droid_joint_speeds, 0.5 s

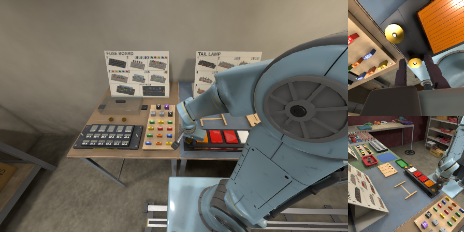R joints -54 4 -27 140 -8 42 33, 308 135 73, -1 0 -100, -34 -94 0, 35. Torso joints 431. Base. Camera 18 186 576, 66 1 -76, 2 -100 0

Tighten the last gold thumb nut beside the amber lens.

[0.13, -0.08, 0.18, 0.09, -0.06, -0.03, -1.88, 0.51, 0.000, 0.000, 0.000, 0.000]
